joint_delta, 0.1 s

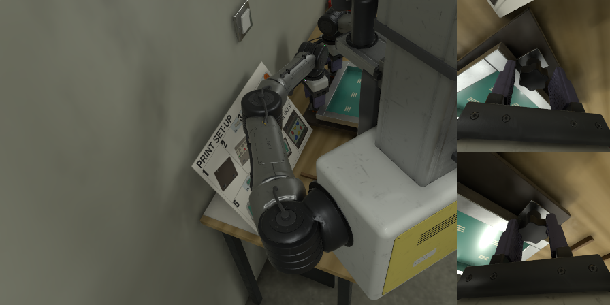R joints 71 32 -72 57 72 -88 -61, 669 -310 83, 0 0 -100, 99 -11 0, 35. L joints 82 -16 -100 46 90 -79 146, 565 -164 84, 0 0 -100, 99 -11 0, 48. Torso joints 318. Base. Camera -281 374 1041, 64 -15 -75, -44 -87 -20

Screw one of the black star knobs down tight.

R500498500497500501499490 L500500500500500500499476 B500500500
